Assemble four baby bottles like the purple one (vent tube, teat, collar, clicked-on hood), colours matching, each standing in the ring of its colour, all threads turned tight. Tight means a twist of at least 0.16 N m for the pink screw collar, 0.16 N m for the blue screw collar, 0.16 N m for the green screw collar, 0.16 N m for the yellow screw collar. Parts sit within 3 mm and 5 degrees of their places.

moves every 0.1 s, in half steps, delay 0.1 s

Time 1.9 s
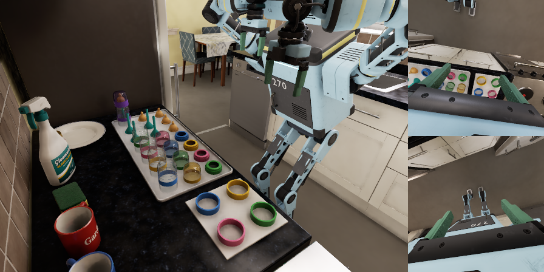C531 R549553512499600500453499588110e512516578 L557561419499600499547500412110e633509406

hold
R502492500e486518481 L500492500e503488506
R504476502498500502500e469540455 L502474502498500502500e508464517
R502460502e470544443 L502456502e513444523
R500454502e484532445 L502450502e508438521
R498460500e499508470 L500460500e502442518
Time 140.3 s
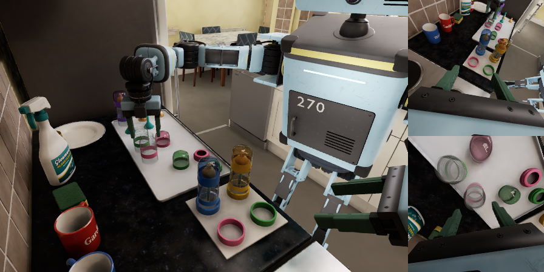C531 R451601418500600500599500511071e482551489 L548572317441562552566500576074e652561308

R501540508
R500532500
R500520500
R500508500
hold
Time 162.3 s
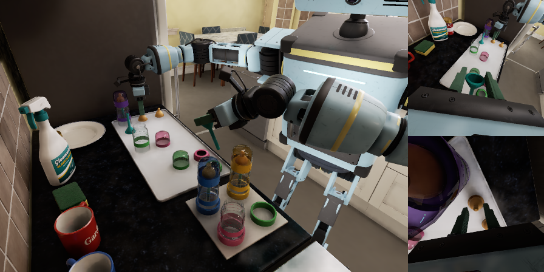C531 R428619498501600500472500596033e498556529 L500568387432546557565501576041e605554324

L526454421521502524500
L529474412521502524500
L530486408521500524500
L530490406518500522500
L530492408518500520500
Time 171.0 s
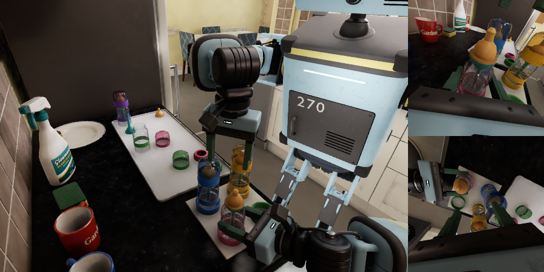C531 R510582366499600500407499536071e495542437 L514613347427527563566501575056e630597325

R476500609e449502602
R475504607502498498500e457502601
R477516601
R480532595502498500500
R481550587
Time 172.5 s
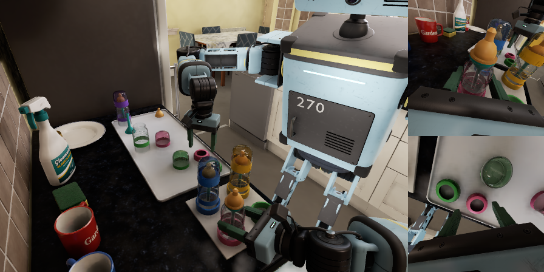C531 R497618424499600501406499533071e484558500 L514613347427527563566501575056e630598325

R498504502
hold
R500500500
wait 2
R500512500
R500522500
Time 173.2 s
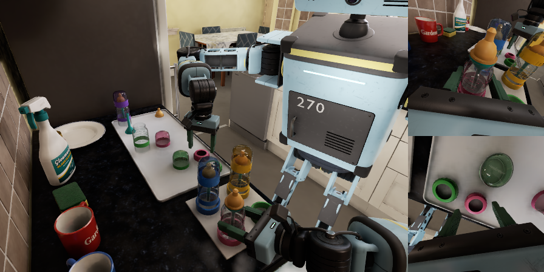C531 R497620424499600501406499533071e484559500 L514613347427527563566501575056e630598325

R502530500
R500532498
R500526498
R500516500
R500506502
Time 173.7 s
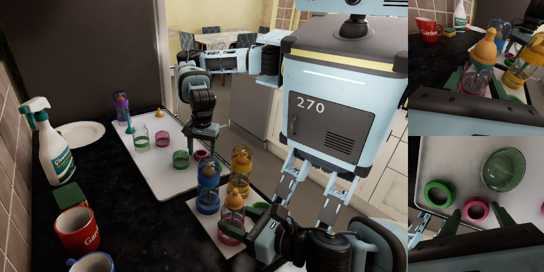C531 R497626424499600501406499533071e485562499 L514613347427527563566501575056e630598325

hold
hold
R500500500500500498479
hold
R500500500500500500500
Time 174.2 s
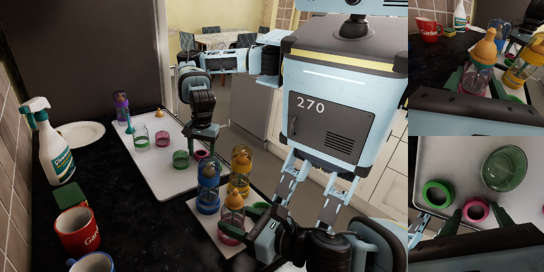C531 R497626424500600501406500533057e485562500 L514613347427527563566501575056e630598325

hold
hold
hold
R500488498
R501474494
R504452481
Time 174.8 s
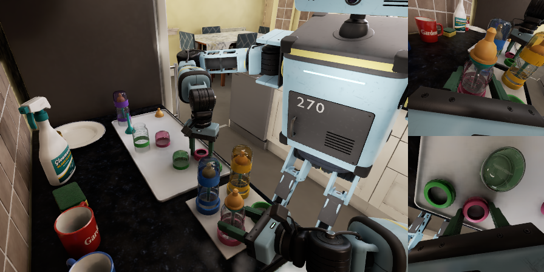C531 R497622423499600501406499533056e484561499 L514613347427527563566501575056e630598325

R509434467
R512426446
R515426430500498500500e490470425
R516428424e493466416
R518426424500498500500
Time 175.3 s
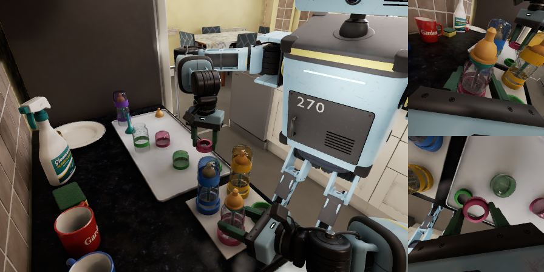C531 R501602406499600501405499532056e482554483 L514613347427527563566501575056e630597325

R518428424
R518426422
R518430422500498500500
R520436419
R521454411
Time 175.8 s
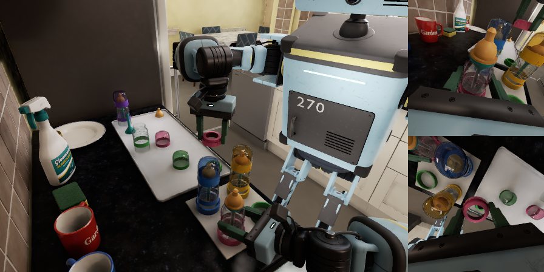C531 R506583384500600501405499531056e485545459 L514613347427527563566501575056e630598325

R522476405498498500500
R523492399
R523498395498498500500
R523504395
R523510397500498502500
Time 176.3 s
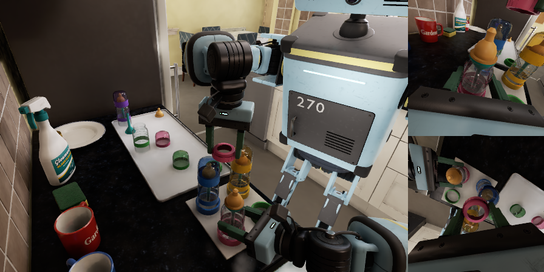C531 R513581356500600501404500529056e498542433 L514613347427527563566501575056e630598325

R519522411
R515534430498498502500
R506548459
R500556482
R500546496
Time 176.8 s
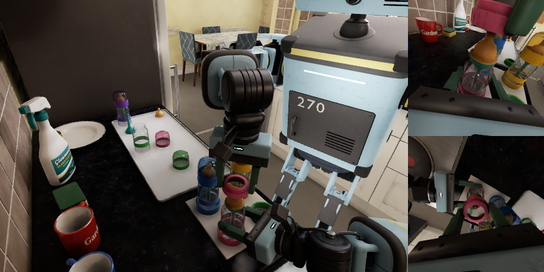C531 R516591343499600501404499528056e509546419 L514613347427527563566501575056e630597325

R500528500
R498512500
R500504500
R500502500
hold
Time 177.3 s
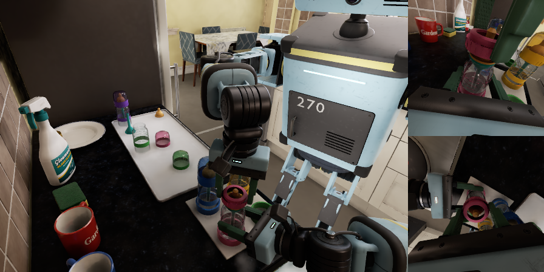C531 R516595343499600501404499528056e509548420 L514613347427527563566501575056e630597325

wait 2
R500502502
R500506502
R500510502
R502510502
R500510500
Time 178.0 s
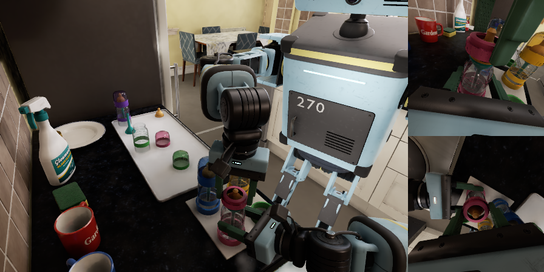C531 R516596344499600501404499528056e508549420 L514613347427527563566501575056e630598325

R500510500
R500510498
R500510498
R500508500
R500504500
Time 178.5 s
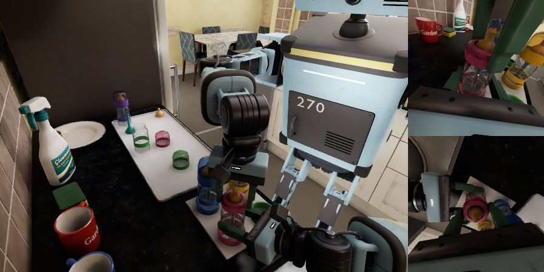C531 R516599343499600501404499528056e508550420 L514613347427527563566501575056e630598325

hold
hold
R500502500500544500500
R500502500500588500500
R500504500500602500500
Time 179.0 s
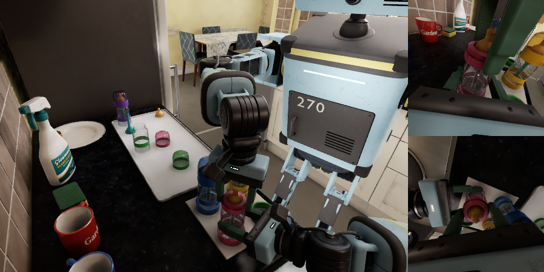C531 R516599343499600501424499565056e508550420 L514613347427527563566501575056e630597325

R500504500500604500500
R500502500500606500500
R500502500500604500500
R500502500500604500500
R500502500500604500500e500494500
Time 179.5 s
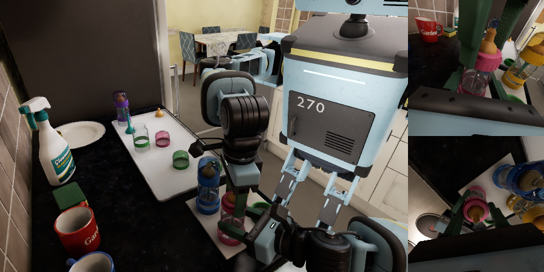C531 R516599343499600500503500600056e508551420 L514613347427527563566501575056e630597325

R500502500502604500500
R498502500502604500500
R500502500500606500500
R500504500500606500500
R498504500500604498500
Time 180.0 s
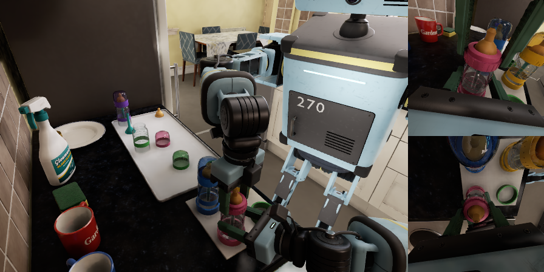C531 R516600343499600500585501552056e508550420 L514613347427527563566501575056e630597325

R498504500500604498500
R500502500502604500500
R500504500502604500500
R500504500500604498500
R498504500500604498500
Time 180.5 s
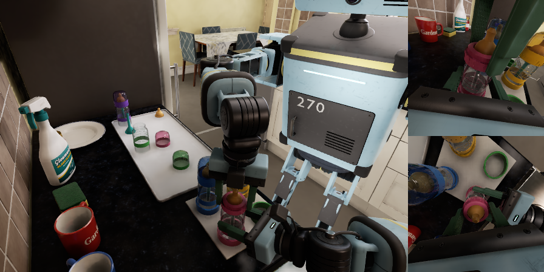C531 R515600343499600500586501449056e508550420 L514613347427528563566501575056e630597325

R500502500500604498500
R500504500500606500500
R500504500500604500500
R500502500500604498500
R498502500500604498500
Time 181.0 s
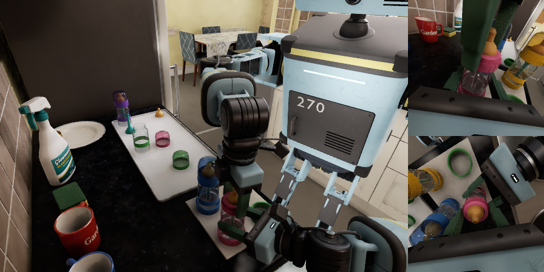C531 R515600343499600501505501400056e508550420 L514613347427527563566501575056e630597325

R498502500500604500500
R500502500500606500500
R500504500500606500500
R500502500500604500500
R500502500500596500510
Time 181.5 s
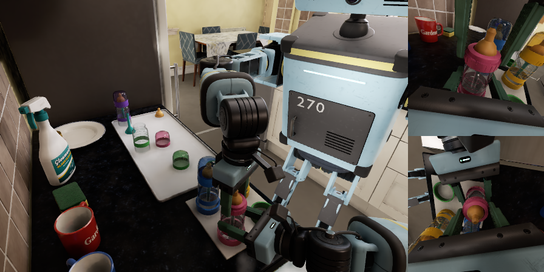C531 R516600343499600501420500440056e508550420 L514613347427527563566501575056e630597325

R500502500500560500500
R500502500500522500500
hold
R500500500500492500500
R500500500500456500500
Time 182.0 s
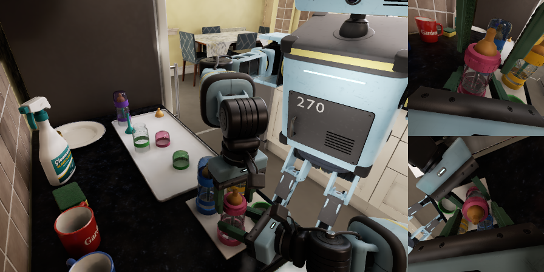C531 R515600343499600501413499450066e508551420 L514613347427527563566501575056e630597325

R500500500500420500500
R500500500500402500500
R500500500500400500500
R500500500500400500500
R500500500500398500500
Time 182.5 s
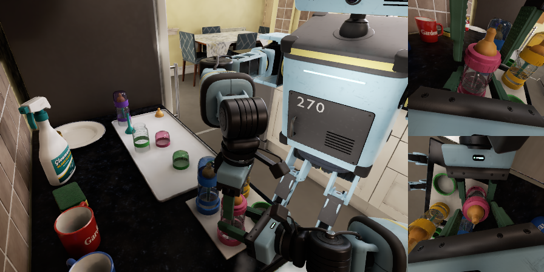C531 R515600343499600501487501401066e508550420 L514613347427527563566501575056e630597325

R500500500500398500500
R500500500498400500500
R500500500498400500500
R500500500500398500500
R500502500500398500500
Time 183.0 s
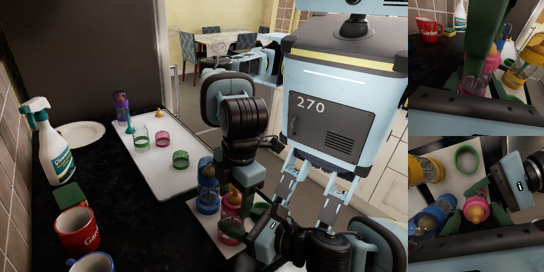C531 R515600343499600501574501433066e508550420 L514613347427527563566501575056e630597325

R500500500500400500500
R500500500500400500500
R500500500500400500500
R500500500500400500500
R500500500500398500500
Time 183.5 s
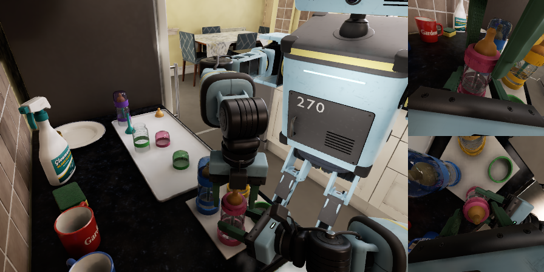C531 R515600343499600501598501521066e508550420 L514613347427527563566501575056e630597325

R500500500500398500500
R500500500500400500500
R500500500500400500500
R502500500500406498500
R500500500500440498500
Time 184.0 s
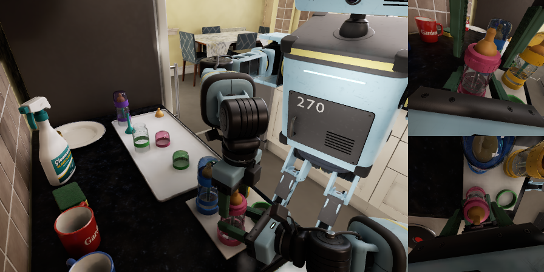C531 R516600343499600501545499590066e508550420 L514613347427527563566501575056e630597325

hold
hold
R500500500500500500484
hold
hold
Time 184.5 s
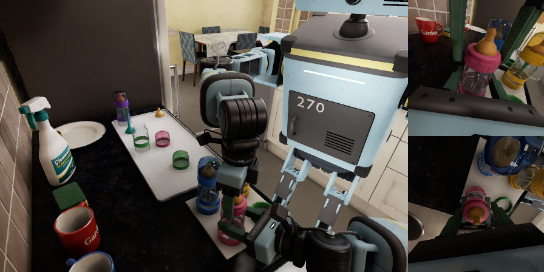C531 R515600343499600501541499591057e508550420 L514613347427527563566501575056e630597325

hold
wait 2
R502500500500544500500
R502500500500586500500
R500502500500600500500
R500502500500600500500 L500500500
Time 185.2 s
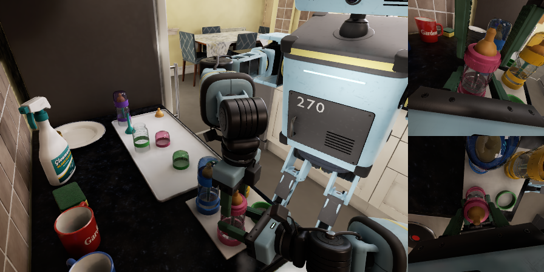C531 R516600343499600501574500567056e508551420 L514613347427527563566501575056e630598325

R500502500500602500500
R500502498500602500500
R500502498502600500500
R500502500502602500500
R498502500500602500500
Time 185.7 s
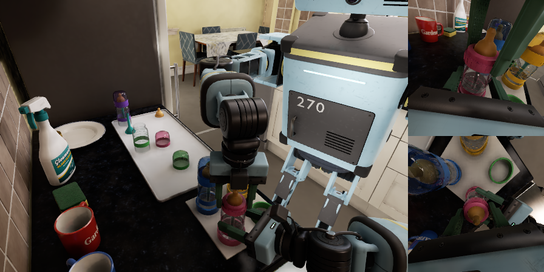C531 R516601343499600501598501478056e508551420 L514613347427527563566500576056e630597325

R498502500500600500500
R498502500500602500500
R498502500502602500500
R498502500502602500500
R498502500502602500500
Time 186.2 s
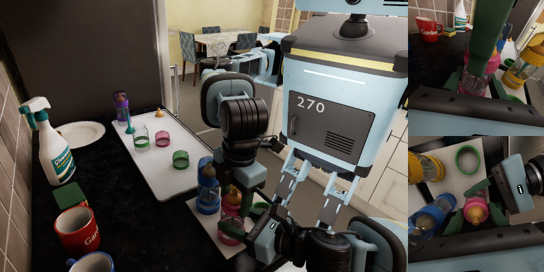C531 R516601343500600500529501404056e508551420 L514613347427527563566501575056e630597325

R498502500500602500500
R498502500502600500500
R498502500502602500500
R498502500502602500500
R498502502502602500500
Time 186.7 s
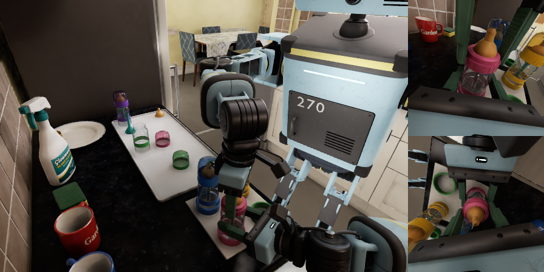C531 R516601343499600500446500416056e508551420 L514613347427527563566501575056e630597325

R498502502502594500510
R498500502502558500500
hold
R502500500500504500500
R502500500500494500500
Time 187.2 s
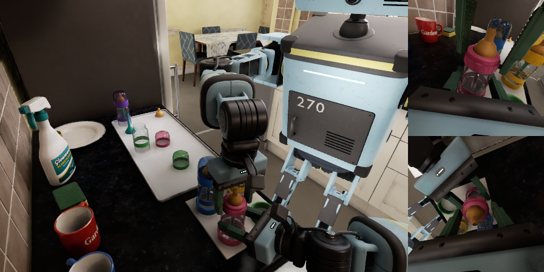C531 R515601343499600501410499457066e508551420 L514613347427527563566501575056e630597325

R500500500500456500500
R500500500500418500500
R500500500500402500500
R500500500500400500500
R500500500500400500500
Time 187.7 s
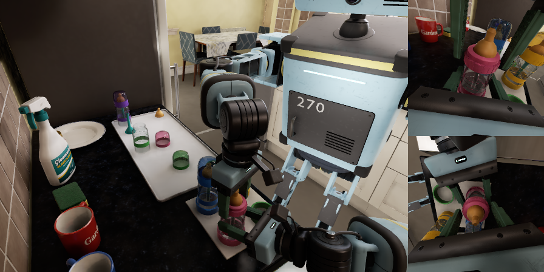C531 R515601343499600501459500409066e508551420 L514613347427527563566501575056e630597325

R500500500500400500500
R500500500500400500500
R500500500500400500500
R500500500500400498500
R500500500500398498500
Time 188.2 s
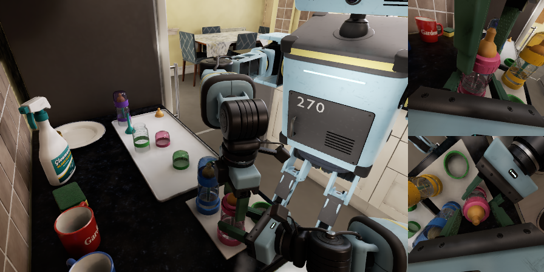C531 R515601343499600501550501413066e508551420 L514613347427527563566501575056e630597325

R500500500498398500500
R500500500498400500500
R500500500500400500500
R500500500500400500500
R500500500500400500500
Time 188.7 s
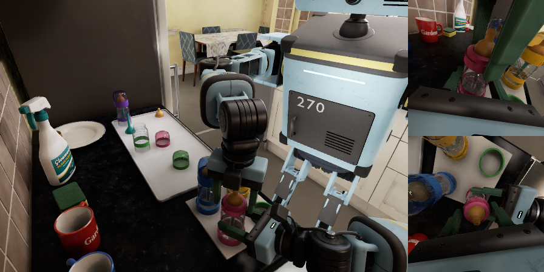C531 R516601343499600501598501482066e508551420 L514613347427527563566501575056e630597325

R500500500500400500500
R500500500498400500500
R500500500498398500500
R500500500500398500500
R500500500500408500500
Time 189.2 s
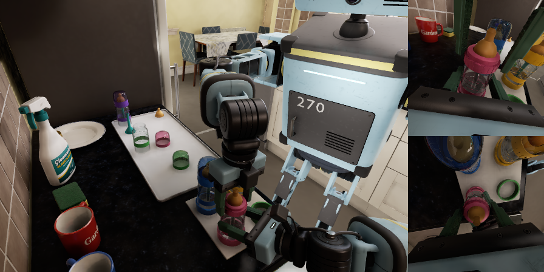C531 R516601343499600500565500576066e508551420 L514613347427527563566501575056e630597325

R500500500500442500500
hold
hold
R500500500500500500484
hold
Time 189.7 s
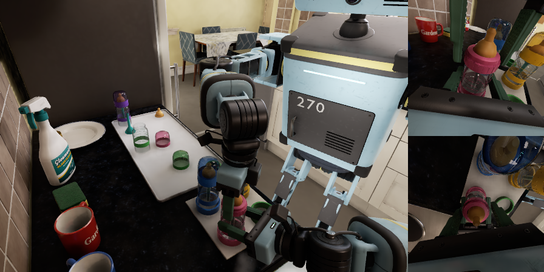C531 R515601343499600501543500590065e508551420 L514613347427527563566501575056e630597325

hold
hold
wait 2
R500500500500546500500
R500502500500592500500
R500502500500608500500
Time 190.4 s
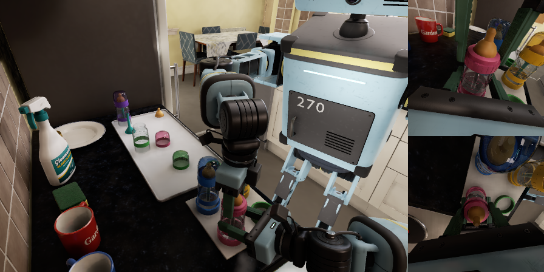C531 R516601343499600500563500578056e508551420 L514613347427527563566501575056e630597325

R500502500500608500500
R500502500500608500500
R500502500500608500500
R498502500502610500500
R498502500502610500500
